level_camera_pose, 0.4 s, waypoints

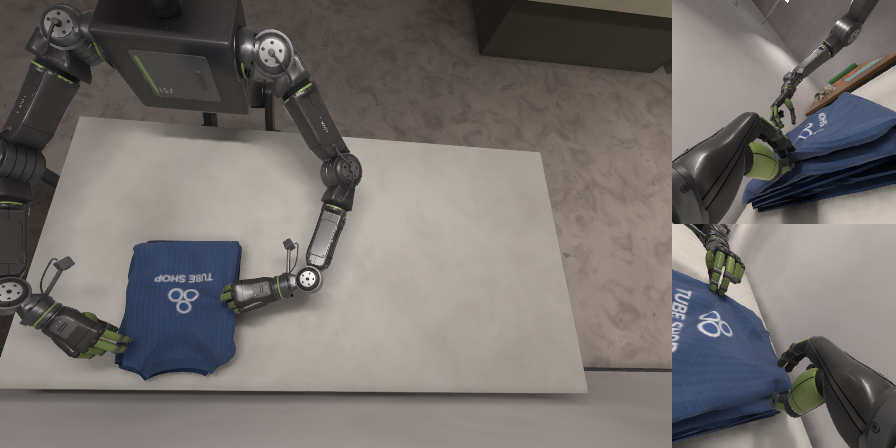R -439 841 -25, 32 93 -21, 78 -38 -50, 40, tips 15 19 124, 24 74 126, 6 74 125, -10 40 66, -21 40 59. L -197 853 71, -68 72 -16, 70 70 17, 1, tips 15 -36 125, 25 -52 126, 7 -52 127, -10 -43 56, -22 -42 51. Base. Camera 1740, 9 95 31, 100 -10 0
R390710244532593479578462450040t500500500i500500500m500500500r500500500l500500500 L451713268432572484570570517001t500500500i500500500m500500500r500500500l500500500 B500500500

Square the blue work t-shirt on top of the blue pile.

R391713244522596485581473448040r500500499l500500499 L451713268432572484570570517000t501484494i498507497m499509495
